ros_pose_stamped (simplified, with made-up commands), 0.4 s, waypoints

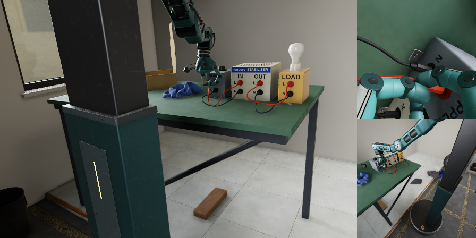R 600 207 74, 42 3 -91, 90 10 42, 1, tips 0 8 125, 8 4 140, -8 4 140. Base. Camera -435 -523 305, 70 65 -30, 66 -74 -8
pose: {position: {x: 0.5998, y: 0.2066, z: 0.0741}, orientation: {x: 0.651, y: 0.728, z: 0.156, w: 0.148}}
gripper: {position: 0.0006}
thumb: {thumb_x: 0.0000, thumb_y: 0.0078, thumb_z: 0.1253}
index: {index_x: 0.0077, index_y: 0.0045, index_z: 0.1398}
middle: {middle_x: -0.0078, middle_y: 0.0045, middle_z: 0.1398}
base: {forward: 0.0000, left: 0.0000, turn_left: 0.000}

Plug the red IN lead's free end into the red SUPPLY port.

pose: {position: {x: 0.6060, y: 0.2073, z: 0.0741}, orientation: {x: 0.649, y: 0.724, z: 0.172, w: 0.160}}
gripper: {position: 0.0193}
thumb: {thumb_x: 0.0000, thumb_y: 0.0067, thumb_z: 0.1264}
index: {index_x: -0.0213, index_y: -0.0115, index_z: 0.1108}
middle: {middle_x: 0.0210, middle_y: -0.0124, middle_z: 0.1102}
